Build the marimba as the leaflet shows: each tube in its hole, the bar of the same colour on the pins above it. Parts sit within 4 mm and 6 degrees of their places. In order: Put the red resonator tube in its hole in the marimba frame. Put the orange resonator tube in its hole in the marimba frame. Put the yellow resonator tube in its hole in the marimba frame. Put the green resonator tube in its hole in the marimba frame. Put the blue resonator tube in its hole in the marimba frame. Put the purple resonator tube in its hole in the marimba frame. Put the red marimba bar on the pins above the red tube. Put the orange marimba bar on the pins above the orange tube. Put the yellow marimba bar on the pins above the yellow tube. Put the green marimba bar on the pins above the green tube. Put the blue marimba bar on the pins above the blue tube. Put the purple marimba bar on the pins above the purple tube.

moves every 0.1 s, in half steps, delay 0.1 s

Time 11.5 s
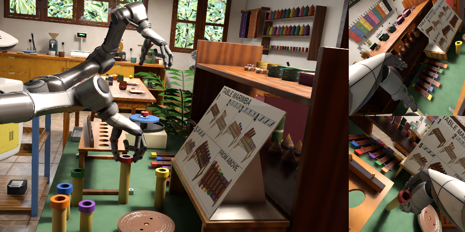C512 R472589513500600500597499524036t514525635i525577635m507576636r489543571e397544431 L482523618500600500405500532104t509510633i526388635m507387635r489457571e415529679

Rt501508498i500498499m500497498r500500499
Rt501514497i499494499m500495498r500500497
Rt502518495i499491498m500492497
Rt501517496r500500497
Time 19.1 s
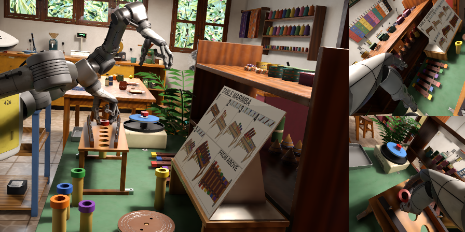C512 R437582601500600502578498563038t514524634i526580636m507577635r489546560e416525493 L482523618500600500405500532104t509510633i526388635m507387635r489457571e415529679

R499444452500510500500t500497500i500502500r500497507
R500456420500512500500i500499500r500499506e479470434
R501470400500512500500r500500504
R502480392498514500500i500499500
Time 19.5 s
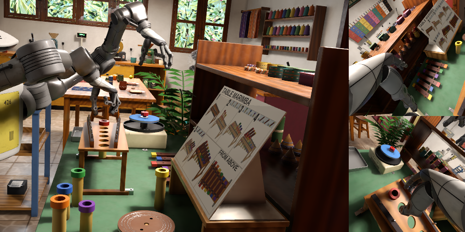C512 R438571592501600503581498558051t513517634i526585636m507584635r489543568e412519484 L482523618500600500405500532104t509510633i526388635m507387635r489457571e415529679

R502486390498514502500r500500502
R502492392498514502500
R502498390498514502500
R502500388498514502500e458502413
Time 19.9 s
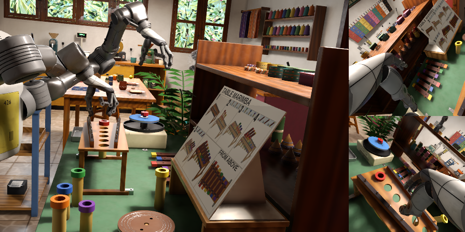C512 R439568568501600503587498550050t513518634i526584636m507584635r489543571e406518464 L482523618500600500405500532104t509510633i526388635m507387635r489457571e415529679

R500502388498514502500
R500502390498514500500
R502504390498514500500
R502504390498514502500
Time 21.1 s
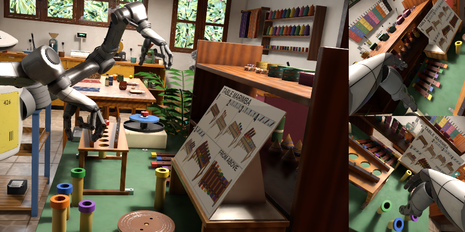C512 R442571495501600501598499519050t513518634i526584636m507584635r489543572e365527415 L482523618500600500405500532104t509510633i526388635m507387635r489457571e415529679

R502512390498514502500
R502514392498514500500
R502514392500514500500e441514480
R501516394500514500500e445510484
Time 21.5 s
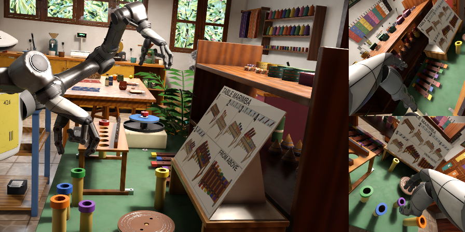C512 R443574470500600500600500509050t513518634i526584636m507584635r489543572e351532407 L482523618500600500405500532104t509510633i526388635m507387635r489457571e415529679

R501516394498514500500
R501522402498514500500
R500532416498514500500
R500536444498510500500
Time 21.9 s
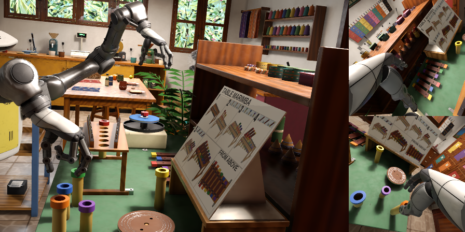C512 R443578447500600501600500498050t513518634i526584636m507584635r489543572e339535404 L482523618500600500405500532104t509510633i526388635m507387635r489457571e415529679

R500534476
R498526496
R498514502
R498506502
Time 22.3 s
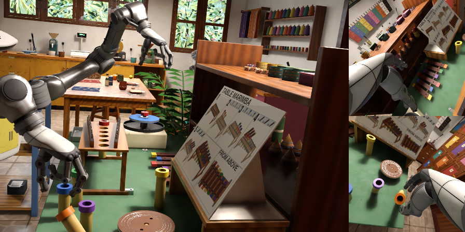C512 R444586439500600500600500494050t513518634i526584636m507584635r489543572e337538403 L482523618500600500405500532104t509510633i526388635m507387635r489457571e415529679

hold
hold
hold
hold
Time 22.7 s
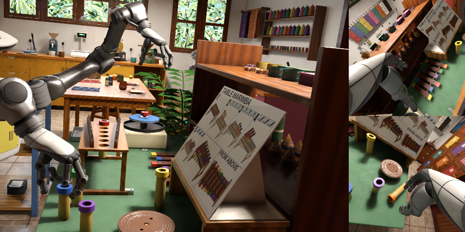C512 R444587440500600500600500494050t513518634i526584636m507584635r489543572e337538403 L482523618500600500405500532104t509510633i526388635m507387635r489457571e415529679

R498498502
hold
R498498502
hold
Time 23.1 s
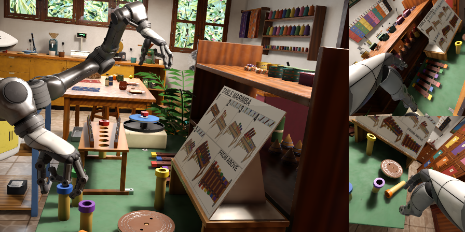C512 R444587440500600500600500494050t513518634i526584636m507584635r489543572e337538403 L482523618500600500405500532104t509510633i526388635m507387635r489457571e415529679

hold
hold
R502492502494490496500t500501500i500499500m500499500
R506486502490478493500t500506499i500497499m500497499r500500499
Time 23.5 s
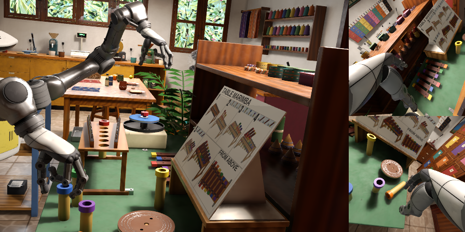C512 R444586440500600500600500494050t513518634i526584636m507584635r489543572e337538403 L482523618500600500405500532104t509510633i526388635m507387635r489457571e415529679

R508494503488472493500t500501500i500499500m500499500r501500500
R514504503487468491500
R518512503487468491500
R520518501487470491500e514504501
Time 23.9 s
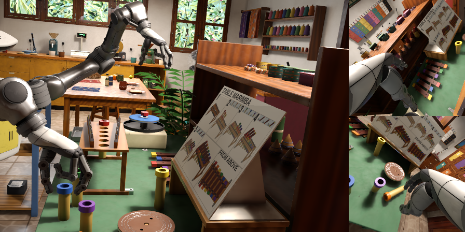C512 R447586440507599491599495514047t514520634i526583635m507582635r490543571e337539403 L482523618500600500405500532104t509510633i526388635m507387635r489457571e415529679

R522522502487470491500e514508499
R522522504487468491500r499500500
R522524504487468491500
R522522502487470491500
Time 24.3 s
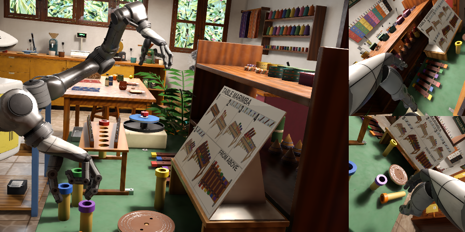C512 R452590441516597483592492538048t513519634i526583636m507583635r490543572e340541402 L482523618500600500405500532104t509510633i526388635m507387635r489457571e415529679

R522522502487470491500
R522522504487468491500
R522522504487468491500
R522524502487470491500
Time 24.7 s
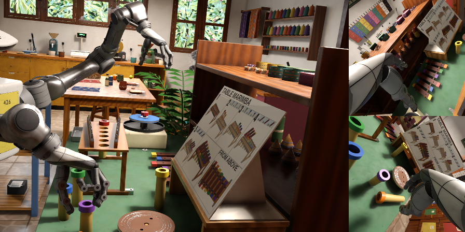C512 R458596441527594478579491560048t513519634i526583636m507583635r489543571e344544402 L482523618500600500405500532104t509510633i526388635m507387635r489457571e415529679

R522524502486470493500
R520522501486470493500
R518522501487470491500
R514524501489468491500
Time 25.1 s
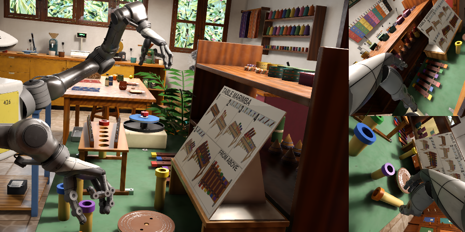C512 R464601441537590476563495578048t513519634i526583636m507583635r489543571e348546403 L482523618500600500405500532104t509510633i526388635m507387635r489457571e415529679

R508526501488470493500e516506503
R504526500488476493500e514504503
R500526502494486496500
R498528500
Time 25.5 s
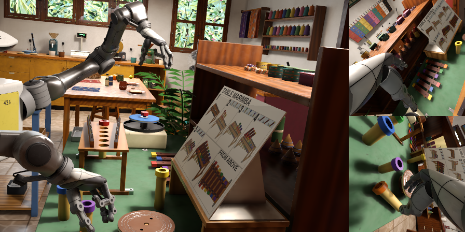C512 R467607441548585477544499590048t513519634i526583636m507583635r489543571e351548403 L482523618500600500405500532104t509510633i526388635m507387635r489457571e415529679

R498522500
R498510500
hold
hold
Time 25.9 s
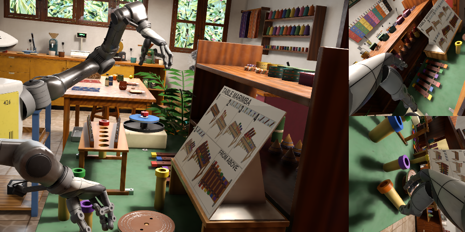C512 R467612441549585478542499591048t513519634i526583636m507583635r489543571e352550403 L482523618500600500405500532104t509510633i526388635m507387635r489457571e415529679

R498516496t500502500i500498500m500498500
R498534494t501505500i500494500m500495500
R498538496
R498532500t501504500i500494500m500495500
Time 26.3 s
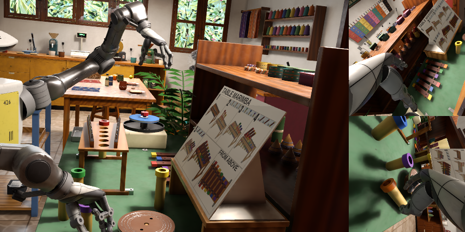C512 R467615441548585478542500591044t514520634i526581636m507581635r489543571e352552403 L482523618500600500405500532104t509510633i526388635m507387635r489457571e415529679

R498524502t501504500i500494500m500495500
R498514502i500494500m500495500
R496508500t501504500i500494500m500495500
Rt501504500i500494500m500495500
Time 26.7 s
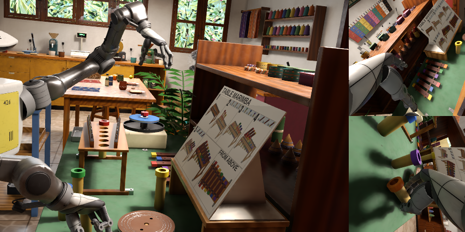C512 R467621441549585478542499591032t514526634i526573636m507574635r489543571e353555402 L482523618500600500405500532104t509510633i526388635m507387635r489457571e415529679

Rt500501500i500499500m500495500
Rt500501500i499498500m500499500
Rt501512497i499493498m499496498r500500498
Rt502523493i498488496m499491496r500500497
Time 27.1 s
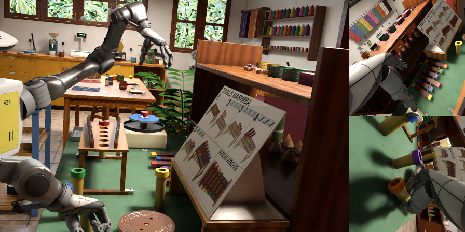C512 R467622441549585478542499591029t514526634i526571636m507570636r489543571e353555402 L482523618500600500405500532104t509510633i526388635m507387635r489457571e415529679

Rt503530490i498485495m499487494
Rt503528491r500500497
Rt503528491i498485495m500487495r500500497
Rt502528491r500500497
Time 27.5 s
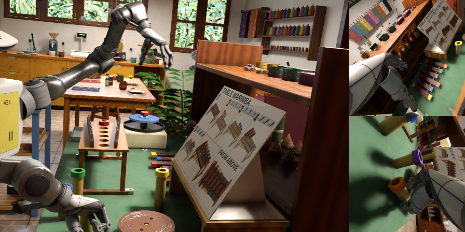C512 R467622440549585478542499591025t515529634i526569636m507570635r489543568e353555402 L482523618500600500405500532104t509510633i526388635m507387635r489457571e415529679

R500492502t502528491r500501497
R500486502t502528491m499487495r500501497
R498472502t502528491r500501497
R498456502502500502500t502528491r500501497
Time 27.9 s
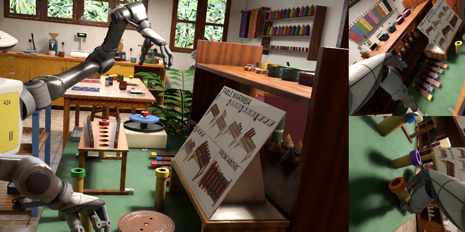C512 R467620441548585478542500591025t515528634i526569635m507570635r489544564e353555402 L482523618500600500405500532104t509510633i526388635m507387635r489457571e415529679

R500446506507504511500t502528491
R501442512515508519500t502528491r500501498
R503442520520508523500t502528490r500501499e529470514
R504444526522508526500t502528490r500502499
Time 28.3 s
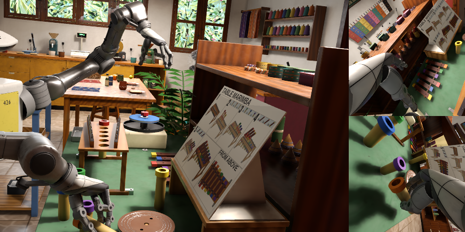C512 R467609443539590483546497589025t515529634i526569635m507570635r489545561e354550403 L482523618500600500405500532104t509510633i526388635m507387635r489457571e415529679

R504446532522508528500t502528491
R503450536524510528500t502528491
R503458536522510528500t502528491
R503464538522508528500t502528491
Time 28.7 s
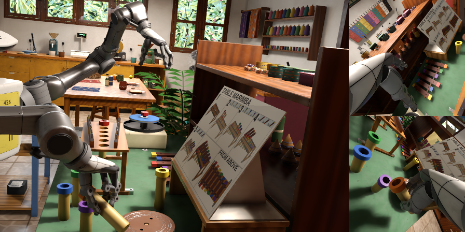C512 R467598451519598498553491584025t515529634i526569635m507570635r489547560e361545407 L482523618500600500405500532104t509510633i526388635m507387635r489457571e415529679

R503470544522510526500t502528491
R502476550522510526500t502528491
R502484554522510526500t502528491e541496521
R502492556522510526500t502528491
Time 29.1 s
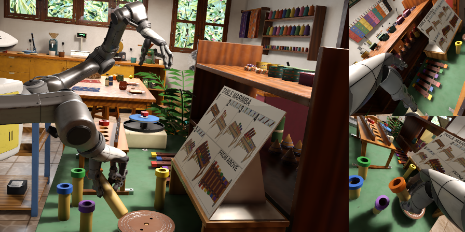C512 R467592462499599514561489579025t515529634i526569635m507570635r489547560e369544410 L482523618500600500405500532104t509510633i526388635m507387635r489457571e415529679

R502498560522508526500t502528491
R502502562524508528500t502528491
R502506562522510528500t502528491
R502508560522510526500t502528491e537514521
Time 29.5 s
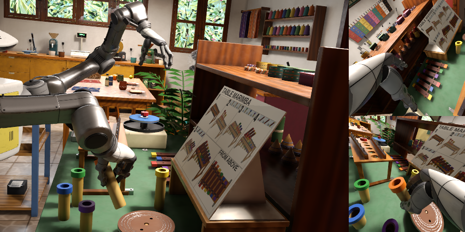C512 R467592476480593532568490572025t515529634i526569635m507570635r489547560e377545415 L482523618500600500405500532104t509510633i526388635m507387635r489457571e415529679

R502508558522510526500t502528491
R500508556522510526500t502528491
R500512554524510526500t502528491
R500514554524510526500t502528491e529554512
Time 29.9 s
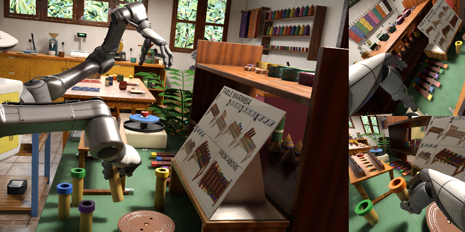C512 R467594490466580548575493565025t515529634i526569635m507570635r489547560e384548419 L482523618500600500405500532104t509510633i526388635m507387635r489457571e415529679

R500516554522510526500t502528491e523568510
R498520550522510526500t502528490e525564512
R499526538522508524500t502528490e519564511
R500530526519508519500t502528491e511564509
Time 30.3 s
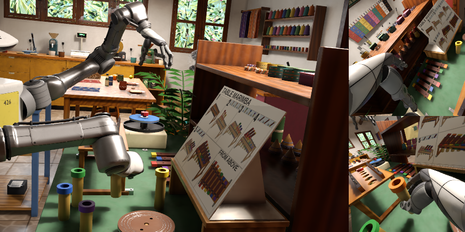C512 R468597502455562564581498559025t515529634i526569635m507570635r489547560e389560421 L482523618500600500405500532104t509510633i526388635m507387635r489457571e415529679

R497532514511504511500t501528491
R496528504t501528491
R496518500t501528491
R498508498t501528491
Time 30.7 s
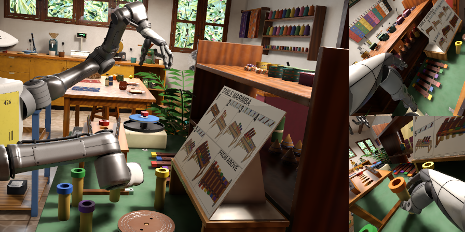C512 R468604505452554569582500557025t515529634i526569635m507570635r489547560e391570422 L482523618500600500405500532104t509510633i526388635m507387635r489457571e415529679

R498502498t501528490
R498500500500502500500t501528490
Rt501528490
Rt501528491
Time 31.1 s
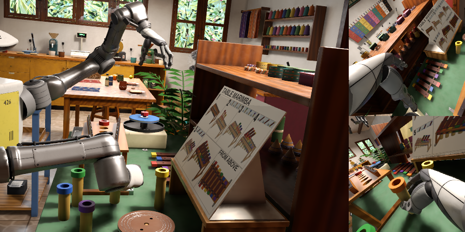C512 R468605505453554569582500557025t515529634i526569635m507570635r489547560e390571422 L482523618500600500405500532104t509510633i526388635m507387635r489457571e415529679

Rt501528491
Rt501528491
R496496498t501528491
Rt501528490
R496498498t501528490
Rt501528490
R498498498t501528491
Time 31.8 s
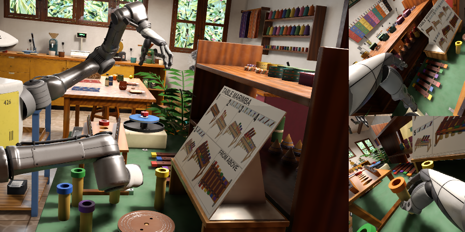C512 R467605505453555569583500556025t515529634i526569635m507570635r489547560e390571422 L482523618500600500405500532104t509510633i526388635m507387635r489457571e415529679

Rt501528491
R498500500496498498500t501528491
R500502500492498495500t501528491
R500506500490500495500t501528490
R498510500t501528490
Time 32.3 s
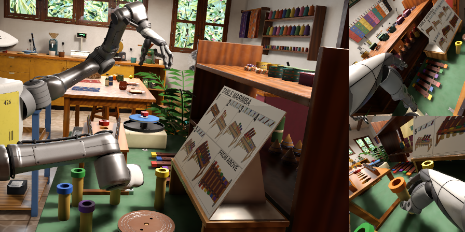C512 R468606505453558567582500557025t515529634i526569635m507570635r489547560e391570422 L482523618500600500405500532104t509510633i526388635m507387635r489457571e415529679

R498508498498500498500t501528490
R498504498t501528491
Rt501528491
Rt501528491
Rt501528490
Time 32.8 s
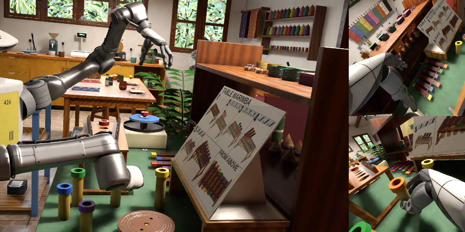C512 R468607505454560566582501557025t515529634i526569635m507570635r489547560e391570422 L482523618500600500405500532104t509510633i526388635m507387635r489457571e415529679

R498500500t500514496i499492498m500493498
R498502500t500501500i500500501m500499500
Rt500499500i500501500m500501500
hold
Rt500500499i500501499m500501499
Rt500499500m500501500
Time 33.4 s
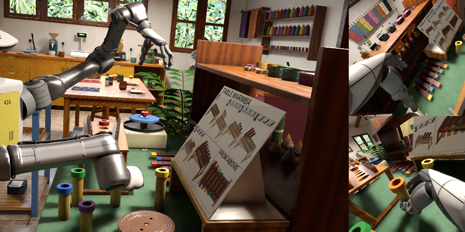C512 R468608505454560566582501557029t515526634i527570636m507572635r489547560e391570422 L482523618500600500405500532104t509510633i526388635m507387635r489457571e415529679

Rt499496500i500505500m500505500
Rt499493500i499509500m500508500r500498505
Rt499491500i499512500m500511500r500499505
Rt499495500r500499506
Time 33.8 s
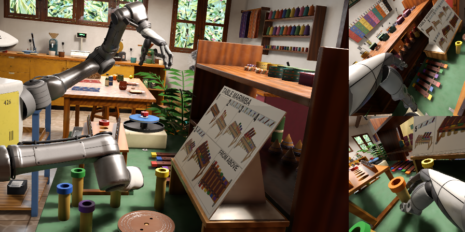C512 R468608505454560566582501557037t514523634i526575636m507576635r489547561e391570422 L482523618500600500405500532104t509510633i526388635m507387635r489457571e415529679

R503498492r500499505
R509498483r500499505
R514496475r500498504
R516492471
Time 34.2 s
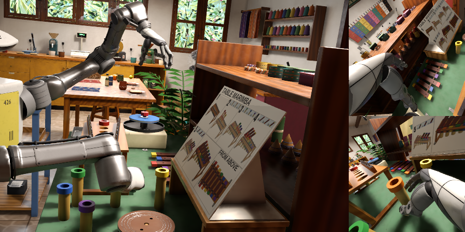C512 R469608503454560566582501557050t513518634i526584636m507584635r489545569e391571423 L482523618500600500405500532104t509510633i526388635m507387635r489457571e415529679

R518486471
R518480471
R514474475
R507468482e506480504
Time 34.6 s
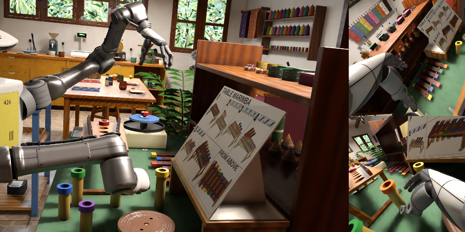C512 R474605497454560566582501557050t513518634i526584636m507584635r489543571e393571424 L482523618500600500405500532104t509510633i526388635m507387635r489457571e415529679

R503472492
R500484496
hold
hold
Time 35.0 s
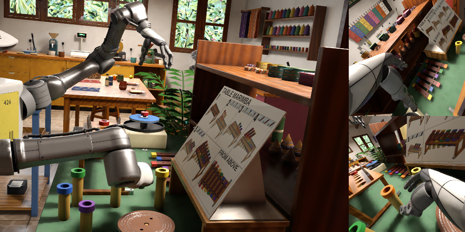C512 R475600494454560566582501557050t513518634i526584636m507584635r489543571e394567425 L482523618500600500405500532104t509510633i526388635m507387635r489457571e415529679

hold
R489462509
R482430521498500498500
R482436521490500493500
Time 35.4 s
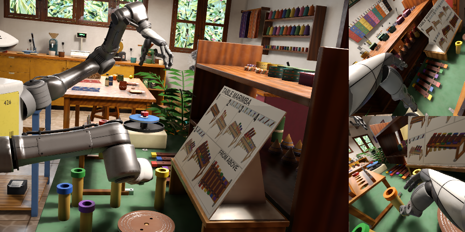C512 R474595496454560566582501557050t513518634i526584636m507584635r489543571e393566424 L482523618500600500405500532104t509510633i526388635m507387635r489457571e415529679

R485460515481500487500
R489474511475500482500e490448497
R489482509471500480500
R491484507471500480500
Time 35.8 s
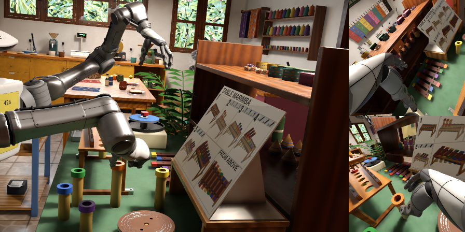C512 R472588499461574555582501557050t513518634i526584636m507584635r489543571e390555423 L482523618500600500405500532104t509510633i526388635m507387635r489457571e415529679

R491484507471500480500
R491484507471500478500
R489484507471500478500
R489486507469500480500
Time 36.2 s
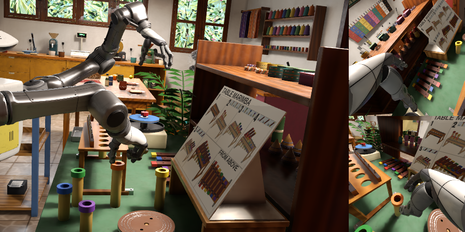C512 R471585500474589537582500557050t513518634i526584636m507584635r489543571e388545422 L482523618500600500405500532104t509510633i526388635m507387635r489457571e415529679

R491486509469500480500e493450512
R491486509471500480500e493450514
R489488509471500480500
R489488507471500478500
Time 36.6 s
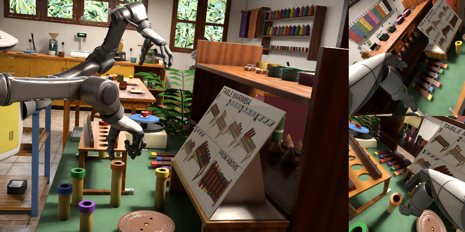C512 R470583501489598516582501557050t513518634i526584636m507584635r489543571e385533424 L482523618500600500405500532104t509510633i526388635m507387635r489457571e415529679

R489484509473500480500
R483476519483500489500
R478468527
R485476519
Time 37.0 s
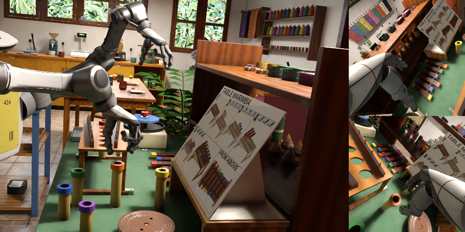C512 R468579504500600500583500556050t513518634i526584636m507584635r489543571e384526427 L482523618500600500405500532104t509510633i526388635m507387635r489457571e415529679

R494490506500500500500
hold
hold
R496502498500514498500
